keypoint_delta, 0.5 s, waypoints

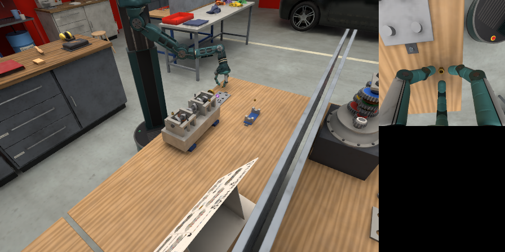R 203 769 1373, 0 100 0, -31 0 95, 31, tips 0 -24 152, 21 12 152, -21 12 153. Base. Camera 799, -4 65 76, 100 6 0

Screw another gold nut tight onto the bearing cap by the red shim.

R500515500495499517507499481t500510501i492495501m509495500 B500500500
